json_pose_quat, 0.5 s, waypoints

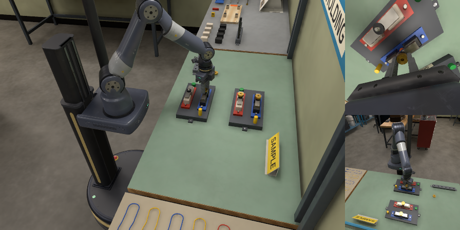R 457 220 941, 1 0 -100, 35 94 0, 27. Base. Camera 657 -912 1816, -24 70 -67, 96 27 -6
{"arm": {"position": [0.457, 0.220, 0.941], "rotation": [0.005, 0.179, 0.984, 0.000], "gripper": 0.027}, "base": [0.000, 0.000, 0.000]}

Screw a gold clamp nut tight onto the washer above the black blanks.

{"arm": {"position": [0.456, 0.220, 0.941], "rotation": [0.001, 0.661, 0.750, 0.002], "gripper": 0.017}}
